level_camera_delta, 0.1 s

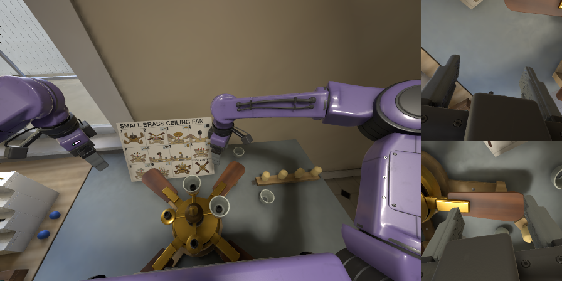R 39 446 335, 0 100 -1, 41 1 91, 81. L -359 362 252, 0 100 0, 78 0 -63, 81. Base. Camera 672, 0 74 67, 100 0 0

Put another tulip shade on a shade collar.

R541542554501500500500 L500500500500500500500 B500500500
